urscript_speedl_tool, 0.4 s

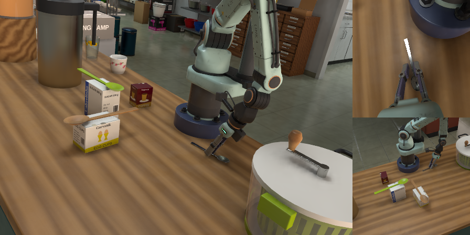R 162 446 806, -32 90 30, 68 0 73, 12. Camera 464, 6 41 91, 99 -14 0

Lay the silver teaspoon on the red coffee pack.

speedl(in_tool([0.002, 0.001, 0.000, 0.00, 0.00, 0.00]), a=5)
rq_move(254)
